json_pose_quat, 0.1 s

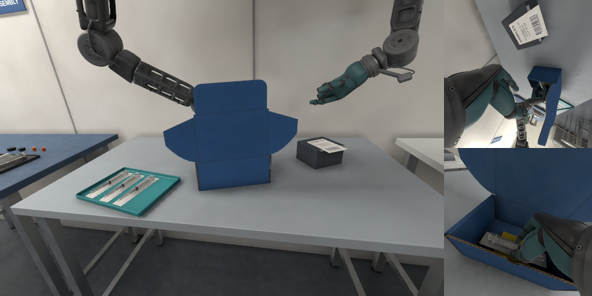R 25 16 60, -1 32 -95, 99 -14 -5, 8, tips 15 30 124, 16 60 125, 7 45 62, -10 43 56. L 122 279 261, -2 -99 -17, 74 -13 66, 29, tips 15 -16 124, 15 -77 125, 6 -43 74, -10 -40 66. Base. Camera 672 -141 366, -91 19 -37, 23 97 -6
{"right": {"position": [0.025, 0.016, 0.060], "rotation": [0.126, -0.747, -0.645, -0.103], "gripper": 0.008, "thumb": [0.015, 0.030, 0.124], "index": [0.016, 0.060, 0.125], "middle": [0.007, 0.045, 0.062], "ring": [-0.010, 0.043, 0.056]}, "left": {"position": [0.122, 0.279, 0.261], "rotation": [0.585, 0.702, 0.303, -0.269], "gripper": 0.029, "thumb": [0.015, -0.016, 0.124], "index": [0.015, -0.077, 0.125], "middle": [0.006, -0.043, 0.074], "ring": [-0.010, -0.040, 0.066]}, "base": [0.000, 0.000, 0.000]}

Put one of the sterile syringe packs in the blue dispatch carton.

{"right": {"position": [0.025, 0.016, 0.040], "gripper": 0.000, "thumb": [0.018, 0.043, 0.121], "index": [0.017, 0.051, 0.123], "ring": [-0.010, 0.042, 0.056]}, "left": {"middle": [0.006, -0.043, 0.075], "ring": [-0.010, -0.040, 0.065]}}
